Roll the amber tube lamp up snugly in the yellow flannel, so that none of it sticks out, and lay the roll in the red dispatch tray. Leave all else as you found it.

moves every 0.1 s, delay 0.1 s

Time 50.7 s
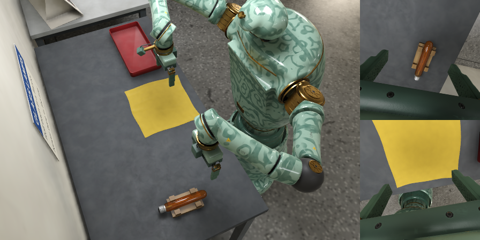C556 R486737465499600499457500590110e482685537 L520735367499600500543500410110e584698339

hold
R500503500 L500503500e500499500
R500511500e495514499 L500511500e502498500
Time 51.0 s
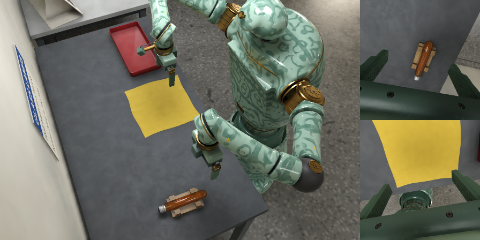C556 R486737465499600499457500590110e482686537 L520735367499600500543500410110e585698339

R499518500e492522499 L499518500e501503498
R499520500500500499500e492524498 L499520499e500507497
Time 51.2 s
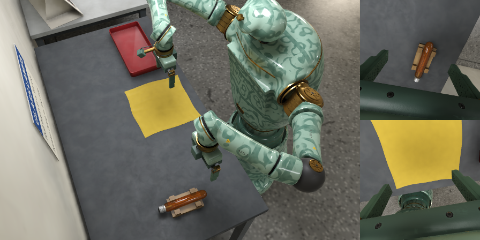C556 R486741465500600500457500590110e480691537 L520740367499600500543500410110e585699339

R501516500e492521499 L501516500e502508498
R502508501500500501500e495514500 L503507501e502504499
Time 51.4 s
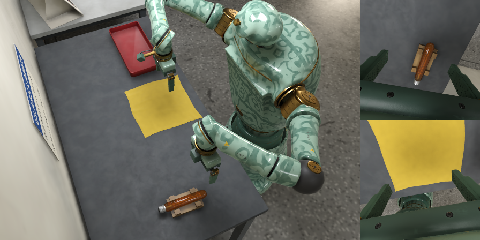C556 R486745465500600500457501590110e478696536 L519744366499600500543500410110e585701338

R502500501 Le502497501
hold
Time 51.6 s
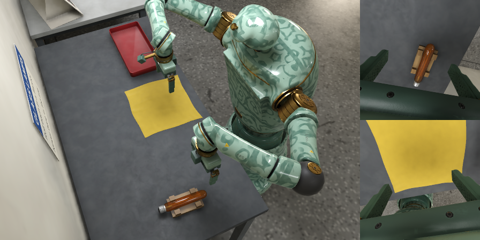C556 R486746465499600500457500590110e478697536 L520744367499600500543500410110e586700338

hold
hold
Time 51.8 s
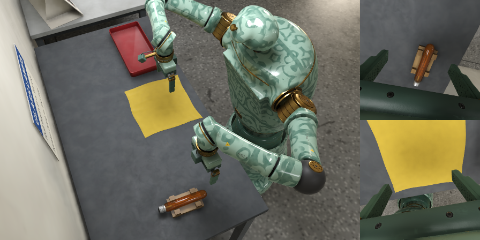C556 R486745465499600499457500590110e478697536 L520744367499600500543500410110e586700338

hold
B498498500
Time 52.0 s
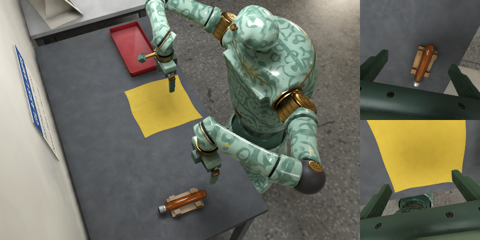C556 R486746465499600500457500590110e478697536 L520744367499600500543500410110e586700338

B494491498
B488481496
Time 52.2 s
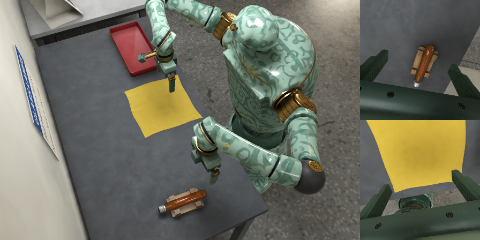C556 R486746466499600500457500590110e478697538 L520744368499600500543501410110e586700340

B482471495
B477464494
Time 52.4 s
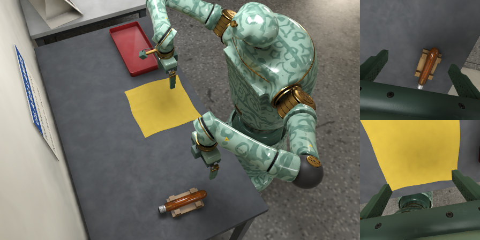C556 R487746472499600500457500591110e479697542 L520744374499600500542500409110e586700343

B474461493
R501500501 B473460493
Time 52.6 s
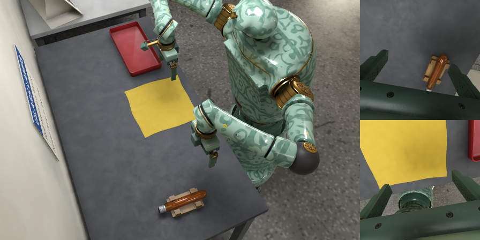C556 R489746486499600500459500591110e482697558 L520744388499600500541500409110e586700358

B474461493
B477465493
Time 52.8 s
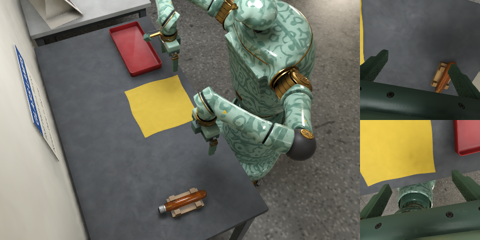C556 R490746498499600500460500591110e484697570 L521744399499600500540500408110e586700368

B482472494
B487481497
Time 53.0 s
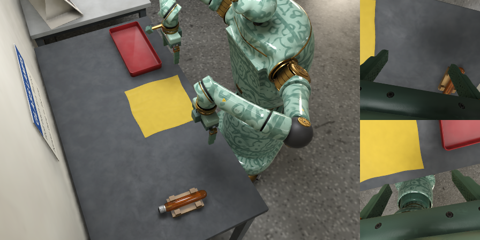C556 R491746507499600499461500592110e486697579 L521744408499600500539500408110e586700376

B493490499
hold
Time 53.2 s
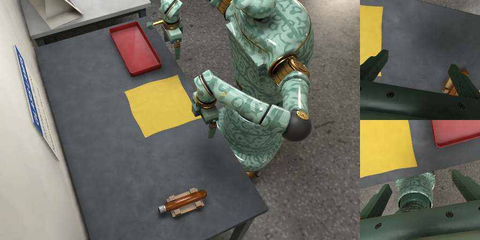C556 R492746510499600499461500592110e487697582 L522744411499600500539500408110e586700379

hold
hold
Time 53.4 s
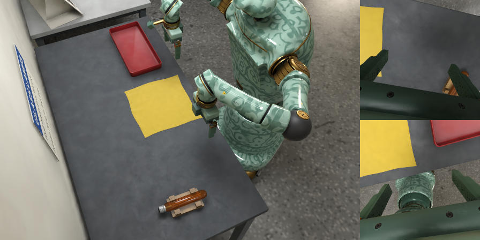C556 R492746510499600500461500592110e487697582 L522744410499600500539500408110e586700379

hold
L498501491500515499460
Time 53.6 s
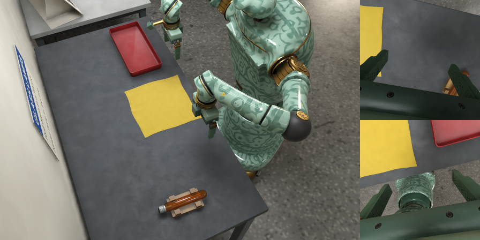C556 R492746510499600500461500592110e487697582 L522744411499600500539500408110e586700379

L495503481501529498460
L494505477501534497460
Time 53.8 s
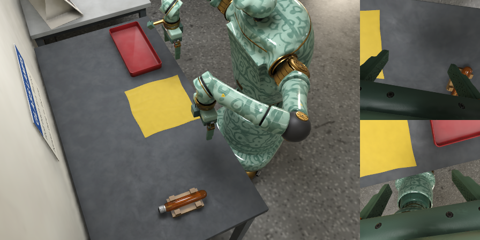C556 R492746510499600500461500592110e487697582 L520745406501600500518500402078e586702379

L494504477500535497484
L493504477499535497500
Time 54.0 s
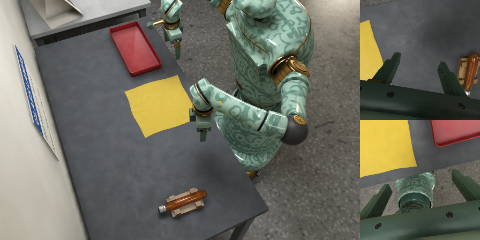C556 R492746510499600500461500592110e487697582 L519746401503600500492500400062e584705378

L493504477499534498500
L494504477499534498500
